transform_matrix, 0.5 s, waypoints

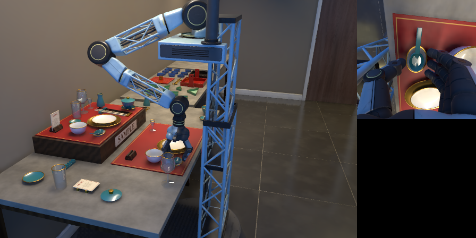R 91 181 50, 3 0 -100, 100 3 3, 52, tips 0 -38 176, 30 33 178, 0 38 178, -30 34 178. Base. Camera -301 1575 826, 25 -90 -37, -96 -27 2
matrix: -0.033 0.999 0.031 0.091 0.999 0.033 0.003 0.181 0.002 0.031 -1.000 0.050; gripper: 0.052; thumb: 0.000 -0.038 0.176; index: 0.030 0.033 0.178; middle: 0.000 0.038 0.178; ring: -0.030 0.034 0.178
base: 0.000 0.000 0.000

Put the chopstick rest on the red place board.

matrix: -0.041 0.999 0.031 0.091 0.999 0.041 0.004 0.182 0.003 0.031 -1.000 0.059; gripper: 0.055; thumb: 0.000 -0.041 0.176; index: 0.030 0.038 0.178; middle: 0.000 0.039 0.178; ring: -0.030 0.039 0.178
